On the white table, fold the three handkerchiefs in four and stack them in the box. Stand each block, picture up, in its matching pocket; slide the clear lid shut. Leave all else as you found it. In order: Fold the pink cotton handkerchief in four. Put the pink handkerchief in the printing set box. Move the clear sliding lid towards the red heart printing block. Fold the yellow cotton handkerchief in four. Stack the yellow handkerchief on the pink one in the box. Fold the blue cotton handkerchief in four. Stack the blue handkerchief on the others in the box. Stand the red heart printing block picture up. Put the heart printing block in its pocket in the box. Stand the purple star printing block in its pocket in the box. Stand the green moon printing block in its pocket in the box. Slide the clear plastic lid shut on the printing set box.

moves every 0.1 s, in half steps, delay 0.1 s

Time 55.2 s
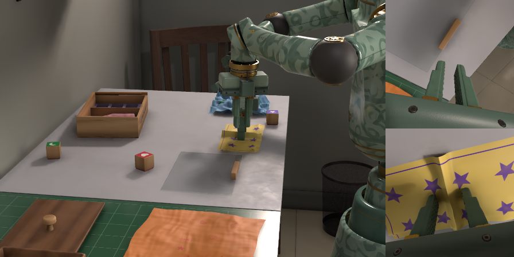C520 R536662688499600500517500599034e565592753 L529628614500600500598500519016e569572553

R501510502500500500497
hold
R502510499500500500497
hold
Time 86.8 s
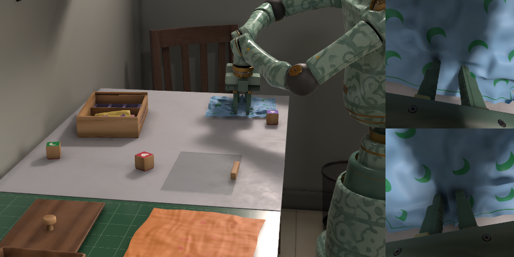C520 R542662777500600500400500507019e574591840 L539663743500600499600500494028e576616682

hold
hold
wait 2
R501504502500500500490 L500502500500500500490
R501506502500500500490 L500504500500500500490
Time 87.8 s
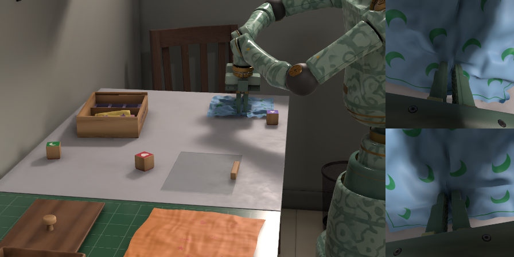C520 R542662777500600500400500506008e574591840 L539663743500600499600500494008e576616682

hold
hold
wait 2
R491480500 L491478500
R482450501 L482450501
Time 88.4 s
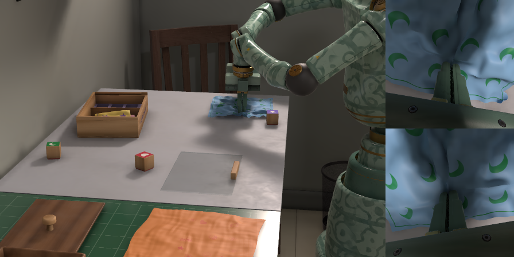C520 R542662777500600500400500506002e574591840 L539663743500600499600500494002e576616682

R472424499502500503500 L472424504502500503500
R466414501501500506500 L468416504501500506500e473454508
R455410502500500516500 L456412504500500516500e474456507
R454418503502500529500 L454418503502500529500e481466499
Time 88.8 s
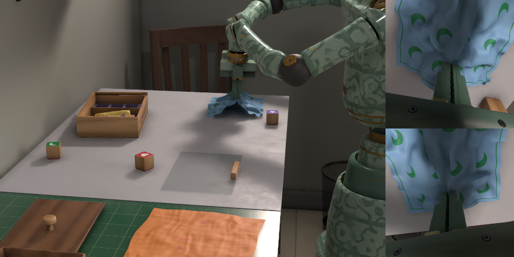C520 R535646777496600500400496506002e572580840 L533647744497600500600503494002e570606683

R488456502505500545500 L488454500503500546500e505506472
R531498499506500561500e524518535 L531496494502498561500e531548453
R562530496505500563500 L562530496504500564500
R566542495503500558500 L567544497504500557500
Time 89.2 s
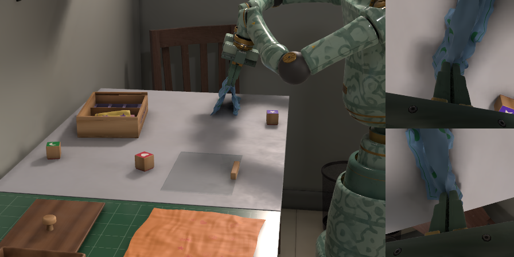C520 R533639778467594503406467506002e574579844 L531640744467594501594533494002e572609678

R562554496500500550500 L564554496504500548500
R554556495501500543500 L558556497504500541500
R547550494502500529500 L547552499502500529500
R538544495502500515500 L537546497501500513500
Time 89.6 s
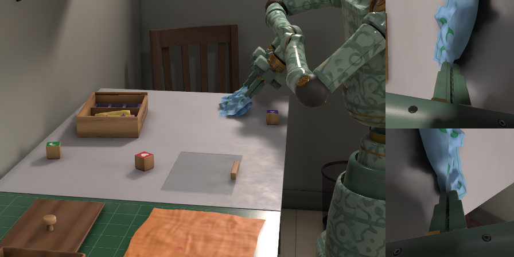C520 R548651777433574505426433505002e579596844 L546651743433574504574567495002e585624669

R529542498501500506500 L529542498500500504500e515512494
R522538499 L524536498e509508495
R513522499 L512522498
L504508500
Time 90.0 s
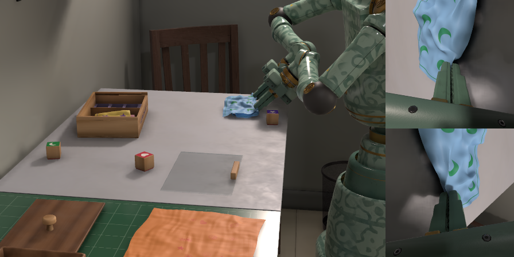C520 R554659776430571505429429504002e581603843 L551660743430571504571570495002e587626668

L500500500
hold
hold
R501500502
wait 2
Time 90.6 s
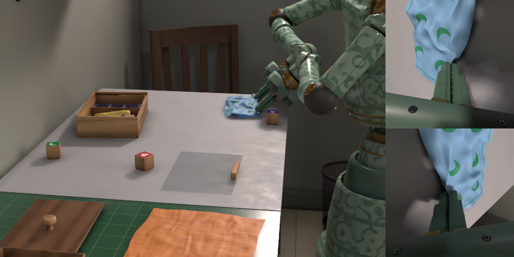C520 R554660776430571505429430504002e581603843 L551660743430571504571570495002e587626668

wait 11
R500494500498500501514 L500494500500500500514
R502488499500500500500 L503488501
R512478498500500491500 L513478499500500491500
R521468497499500478500 L521468497497500479500
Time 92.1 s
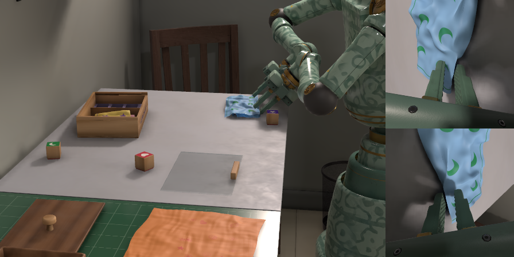C520 R554658776430571505429430504016e581602843 L552658743430572504572570495016e588627668

R522458499498500460500e483448511 L521458497497500463500
R518454499497502449500e478432510 L518454495497498449500
R510454492491516448500e475434500 L512442480496496447500e465470519
R501458486487532452500 L506432465499496453500e420412480
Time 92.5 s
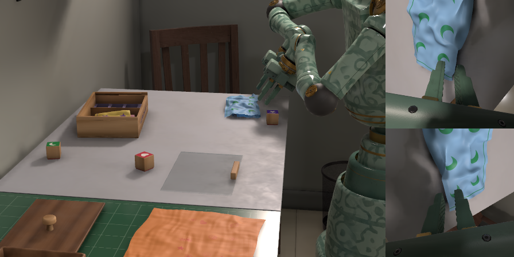C520 R558649776454589504412454507016e577590845 L556650742455589503589545495016e586626673

R496462477485554465500 L500426438498490464500e409368431
R493468474483574477500 L496428411500484475500e439370403
R489470472485586485500 L494442391501482481500e485408391
R488472470486588487500 L493462380502480483500e522446392
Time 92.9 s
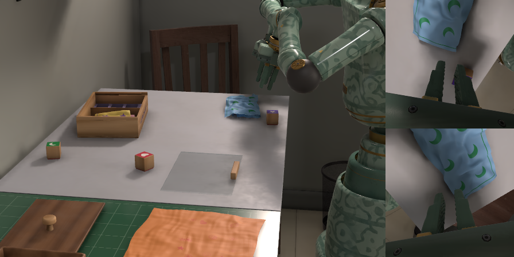C520 R557643772476597507413476543016e573583840 L555636730474597500597526501016e574606661

R489474467484588488500 L490478375500478484500e544468393
R489474467484588488500 L489486373500480484500e557476400
R487474468484586488500 L489490373500480484500e563480408
R488474470486580487500 L489492373501480486500
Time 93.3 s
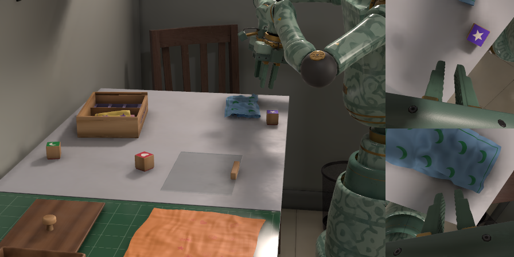C520 R554636765492599506463491593016e568574832 L553630701488599499598512517016e585597634

R491480475488564491500 L489492381499482487500
R493486483492546493500 L490492387499482487500
R497492490495526496500 L493494410501486490500
L495494437501490493500
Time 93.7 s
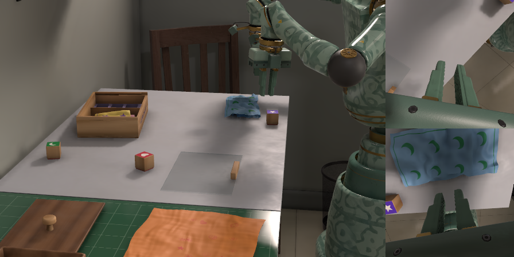C520 R552633760500600501505499600016e567570830 L551628677498600500595502530016e597592621

L497496465e515498490
L499498487
hold
hold
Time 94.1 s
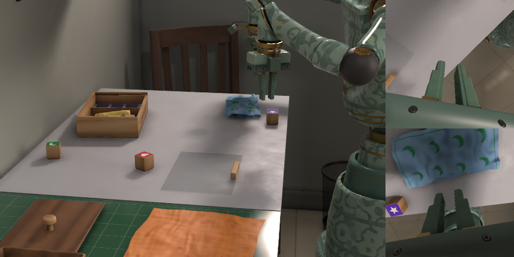C520 R552633759500600500507500600016e567570830 L550628670500600500594500533016e600591620

hold
hold
R501500502
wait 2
R486526503500500500540
R470556503500498500500
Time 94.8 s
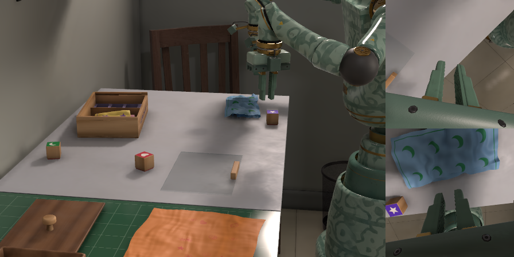C520 R551633760500600500507500600017e567571830 L550628670500600500594500533016e599591620

R455584505500496500500
R450598505
R463596504499498503500
R483582503
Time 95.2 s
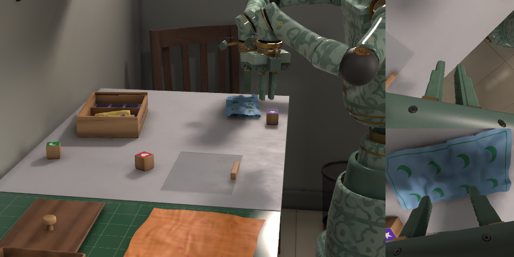C520 R543649761501600501505499600056e567581827 L550628670500600500594500533016e599591620

R494560501
R500538500
R502518499
R502506499500500500500
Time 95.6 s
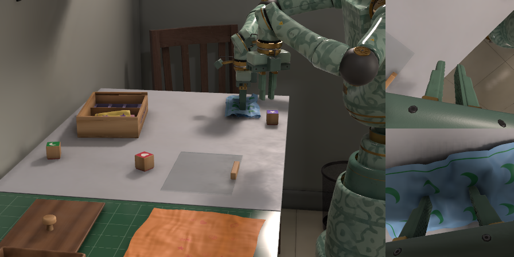C520 R541662761500600500504500600056e568590826 L550628670500600500594500533016e599591620

hold
hold
hold
R500508500500500500497
R500510500
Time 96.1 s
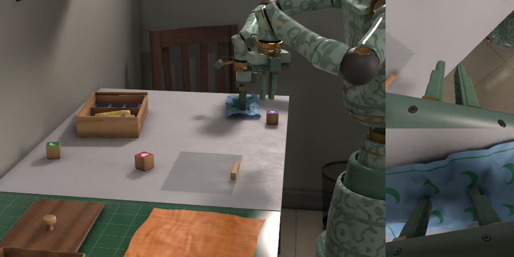C520 R541662761500600500504500600056e568590826 L550628670500600500594500533016e599591620

R503510501500500500497
hold
R503510501501500497497
hold
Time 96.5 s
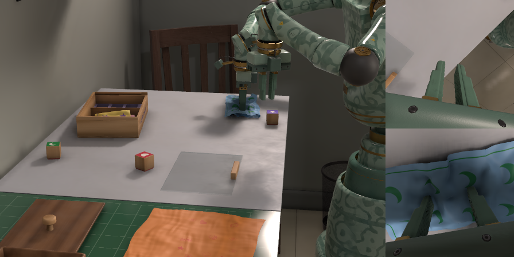C520 R541662761499600500504500600049e568590825 L550628670500600500594500533016e599591620

R503510501500500500497
hold
R502510503499500498497
hold
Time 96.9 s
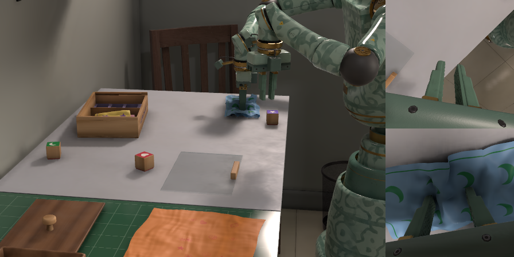C520 R541662761499600500504500600046e568590826 L550628670500600500594500533016e599591620

R503510501502500499497
hold
R503510501499500498497
hold
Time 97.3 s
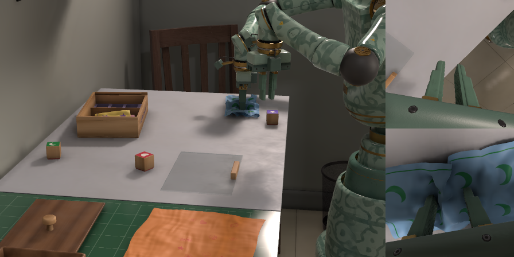C520 R541662761499600500504500600038e568590826 L550628670500600500594500533016e599591620

R501510502500500500497
hold
R503510501499500498497
hold
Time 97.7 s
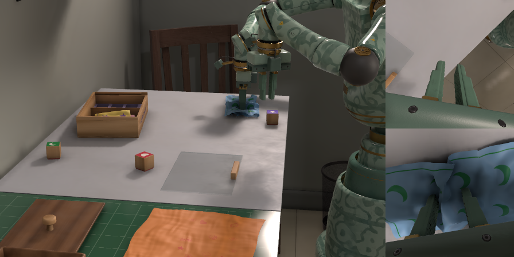C520 R541662761499600500504500600033e568590826 L550628670500600500594500533016e599591620

R503510501502502499497
hold
R503510501499500498497
hold
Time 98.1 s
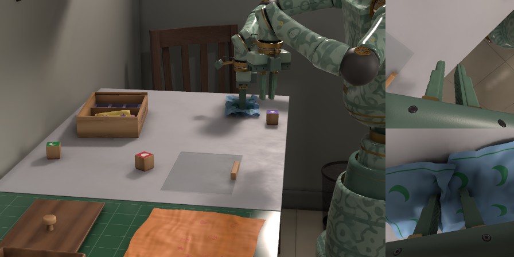C520 R541662761499600500504500600028e568590825 L550628670500600500594500533016e599591620

R501510502500500500497
hold
R503510501500500500497
hold
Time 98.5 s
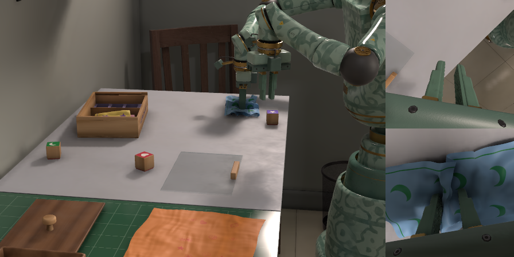C520 R541662761499600500504500600023e568590826 L550628670500600500594500533016e599591620

R503510501501500497497
hold
R503510501499500498497
R503510501500500500500
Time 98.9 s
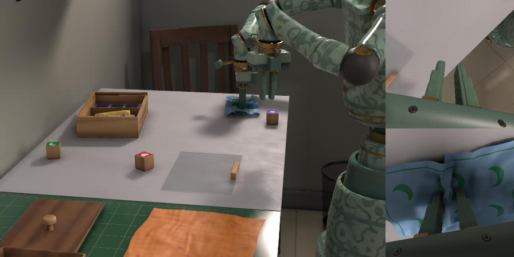C520 R541662761500600500504500600018e568590825 L550628670500600500594500533016e599591620

R503510501500500500497
hold
R501510502501500497497
hold
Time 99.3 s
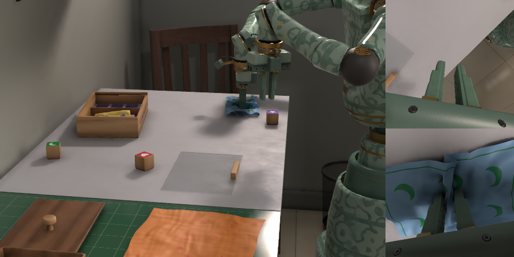C520 R541662761499600500504500600013e568590825 L550628670500600500594500533016e599591620

R503510501500500500497
hold
R504510503500500500497
hold
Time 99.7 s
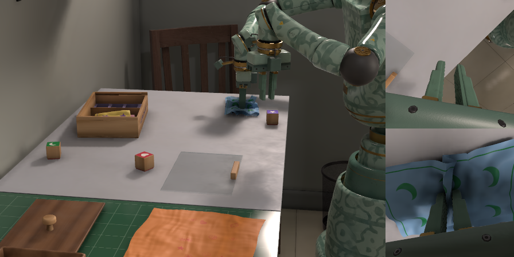C520 R541662761499600500504500600010e568590825 L550628670500600500594500533016e599591620

R503510501501500497497
hold
hold
hold
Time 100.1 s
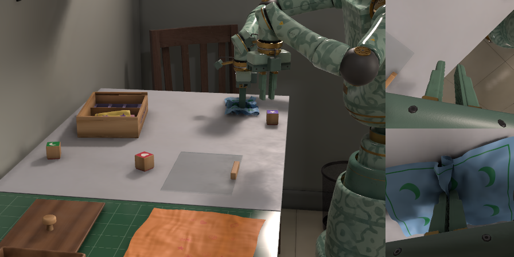C520 R541662761500600500504500600003e568590825 L550628670500600500594500533016e599591620

hold
R502510503500500500507
hold
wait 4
R503482501
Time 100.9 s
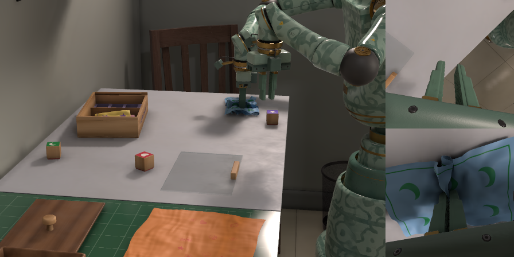C520 R541662761499600500504500600003e568590826 L550628670500600500594500533016e599591620

R503452501
R501422502
R502408503
R499406514497504499500
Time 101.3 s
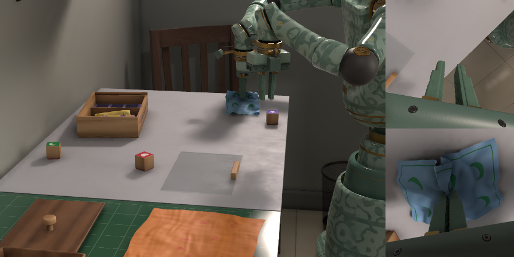C520 R541648761499600500504500600003e567581828 L550628670500600500594500533016e599591620

R492412532496508500500
R484418562489518504500e526464572
R478428588483526507500
R473446609479528507500
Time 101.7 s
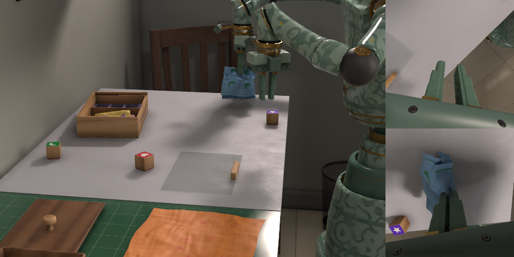C520 R538632770497600494513506599003e569574836 L550628670500600500594500533016e599591620

R471464617481528506500
R469480620481528506500
R468488623482528508500
R469492625482526508500
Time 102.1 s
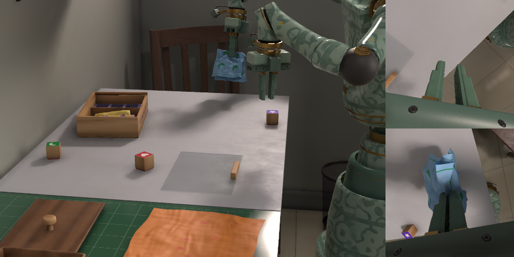C520 R531625798488597480535524591003e588573862 L550628670500600500594500533016e600591620

R469494625482526508500
R466494624482528508500
R465492622483528507500
R468492619483526507500
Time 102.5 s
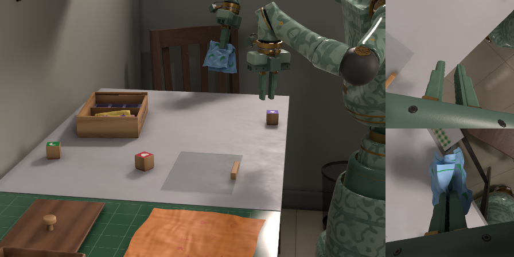C520 R525624822479593471548536580003e599575871 L550628670500600500594500533016e600591620

R472492610483522507500
R479494585488518507500
R486496558493514504500
R493498529
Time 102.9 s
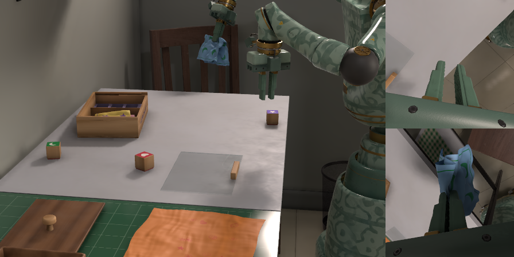C520 R520623843470589465558546568003e607575875 L550628670500600500594500533016e600591620

R498498508
hold
hold
hold
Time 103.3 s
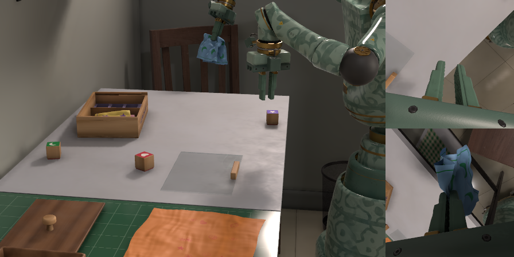C520 R519623845469589465559546566003e607575875 L550628670500600500594500533016e600591620

hold
R501500497
hold
hold
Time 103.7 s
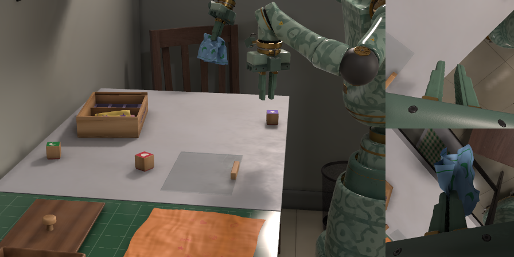C520 R519623845469589465559546567003e607575875 L550628670500600500594500533016e600591620

hold
hold
B501500501
B503501504
B505502508
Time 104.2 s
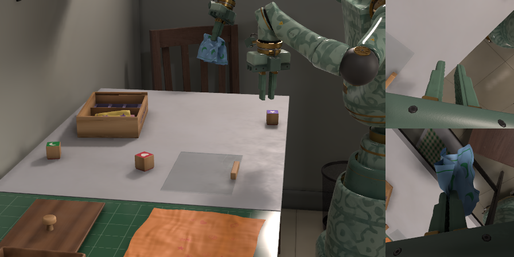C520 R519623845469589465559546567003e607575875 L550628670500600500594500533016e599591620

B508504513
B511505517
B513506520
B515507524
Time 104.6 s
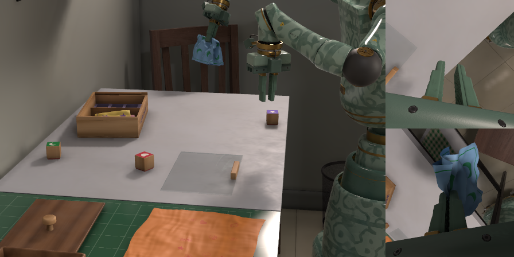C520 R512623838470589464556546569003e599575872 L550628665500600500593500536016e601591616

B517508527
B519508531
B521509533
B523510536
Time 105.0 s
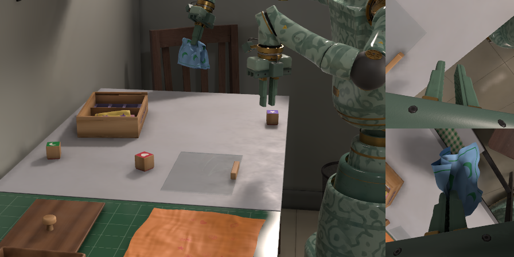C520 R498623823473589462551546573003e582575863 L549628653500600500590500544016e604591609

B524511538
B525512540
B526512542
B527513543
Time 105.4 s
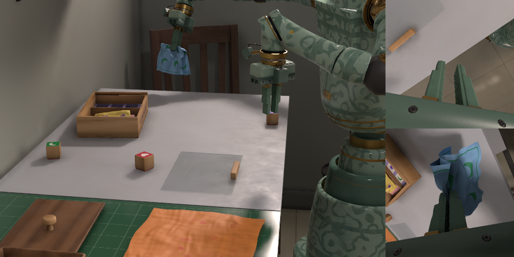C520 R478623796479589459541546579003e553575845 L550628634500600500584500555016e611591596

B527513544
R502498499498500501500 B527513544
R502498499 B527512544
B527512543
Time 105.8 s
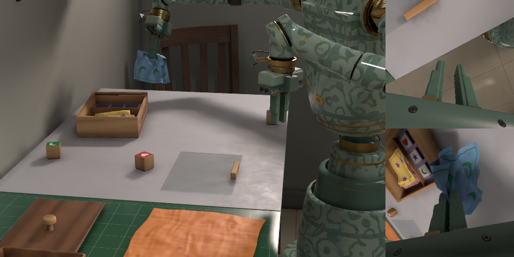C520 R463623770483588457532547583003e535575830 L553628618500600500577500564016e617591588

B527512542
B527513541
B525512540
B524511538
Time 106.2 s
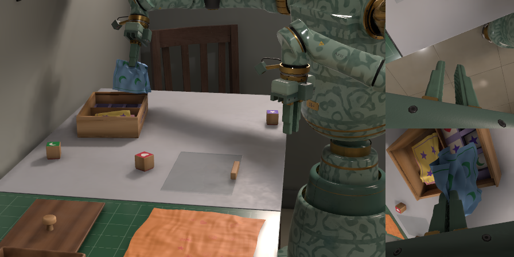C520 R448623736489588454520547586003e510575802 L559628597500600500567500574016e628591576

B522510536
B521510533
B519509531
B517508528
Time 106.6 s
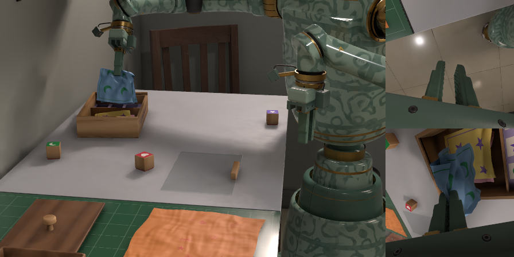C520 R442623713494588453512547588003e499575787 L565628585500600500560500580016e634591571

B515506524
B513505520
B511504516
B508504512
